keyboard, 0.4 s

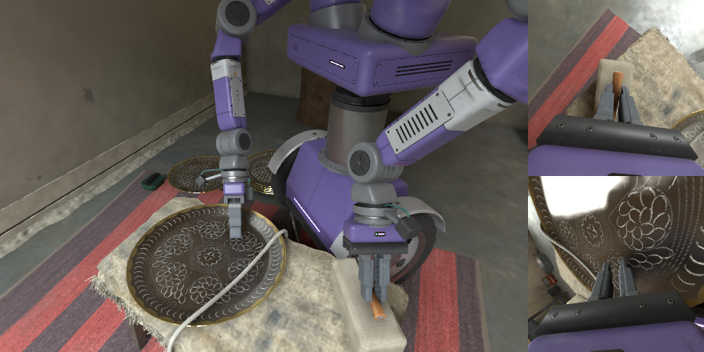R -72 536 559, 2 81 -59, -3 59 81, 16. L 187 459 333, 1 87 -50, -100 -1 -3, 14. Camera 864, 0 55 84, 100 0 0

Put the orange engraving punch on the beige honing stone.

R> z2 L> f10 w1 x14
